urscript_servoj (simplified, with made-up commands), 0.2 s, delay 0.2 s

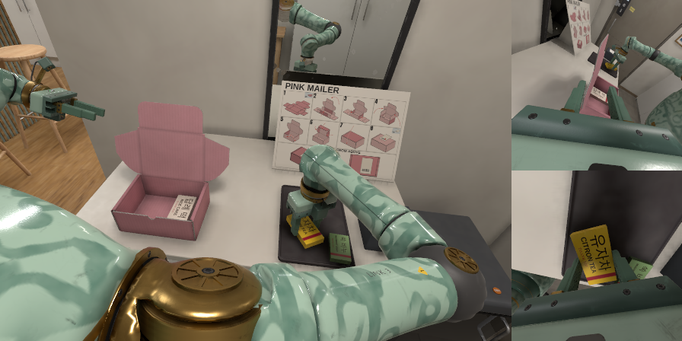R joints 69 67 -63 104 110 -107 38, 485 -383 49, 0 0 -100, 50 -87 0, 53. L joints 68 45 -36 79 152 -90 -20, 597 193 251, 9 -95 -29, -94 -18 28, 40. Torso joints 226. Base. Camera 13 -288 597, 78 7 -63, 13 -99 5
right: servoj([1.2036, 1.1741, -1.0982, 1.8138, 1.9284, -1.8637, 0.6635])
right: rq_move(131)
left: servoj([1.1872, 0.7781, -0.6244, 1.3806, 2.6456, -1.5762, -0.3452])
left: rq_move(163)
set_torso([0.226])
set_base([0.000, 0.000, 0.0000])

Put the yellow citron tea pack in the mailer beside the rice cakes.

right: servoj([1.3726, 1.1018, -1.1534, 1.9104, 2.0863, -2.0385, 1.0416])
right: rq_move(142)
left: servoj([1.1870, 0.7781, -0.6244, 1.3797, 2.6462, -1.5768, -0.3456])
set_base([0.000, 0.000, 0.0001])
